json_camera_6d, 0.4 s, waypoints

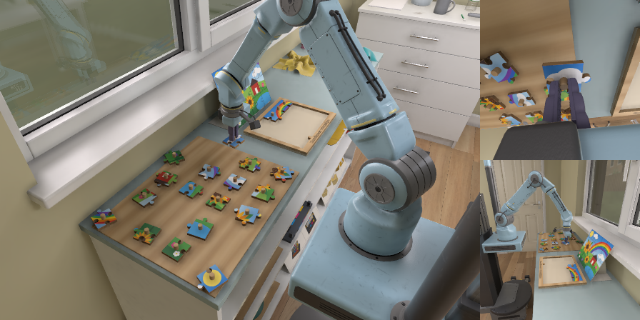R -23 -76 1077, 0 77 64, 50 -55 67, 11. Base. Camera 1504, 0 -77 -63
{"arm": {"position": [-0.023, -0.076, 1.077], "rotation": [-0.864, -0.322, 0.387, 0.503, -0.549, 0.668], "gripper": 0.011}, "base": [0.000, 0.000, 0.000]}

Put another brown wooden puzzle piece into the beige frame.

{"arm": {"position": [0.067, -0.161, 1.182], "rotation": [-0.896, -0.286, 0.339, 0.444, -0.572, 0.690], "gripper": 0.007}, "base": [0.000, 0.000, 0.000]}
